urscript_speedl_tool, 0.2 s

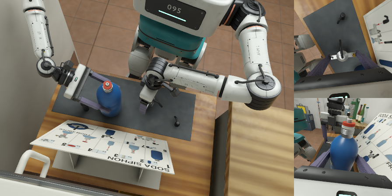R -59 826 332, 89 37 -27, -29 0 -96, 92. L 92 873 352, 0 100 0, -45 0 -89, 106. Base. Camera 931, 9 92 38, 100 -10 0

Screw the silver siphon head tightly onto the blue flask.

speedl(in_tool([0.000, 0.000, 0.000, 0.00, 0.00, 0.00]), a=5) # right
rq_move(82) # right
speedl(in_tool([-0.002, 0.001, -0.158, 0.00, 0.00, 0.49]), a=5) # left
rq_move(62) # left
set_base([0.000, 0.000, 0.00])
